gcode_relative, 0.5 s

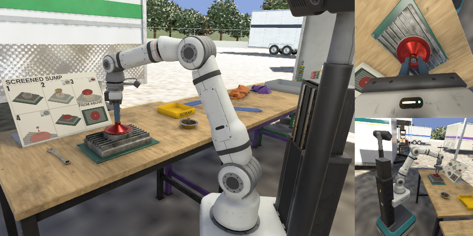R 532 -264 125, -1 0 -100, -25 97 0, 21. Base. Camera 213 685 461, 7 -94 -32, -100 -8 3

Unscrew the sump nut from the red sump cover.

G91 G1 X0.0 Y0.0 Z0.0 A0.0 B0.0 C-0.3 S1.8
